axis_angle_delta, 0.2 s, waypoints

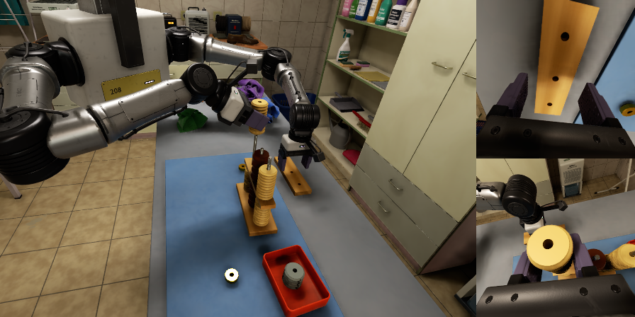R 552 62 265, 55 67 -50, 77 -64 0, 42. L 595 233 51, 0 -1 -100, -60 -80 0, 74. Camera 878 -426 553, -50 64 -58, 76 65 5

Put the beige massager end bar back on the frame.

right position: 0.0 0.0 -5.6; gripper: 3.2
left position: 0.1 0.0 -3.1
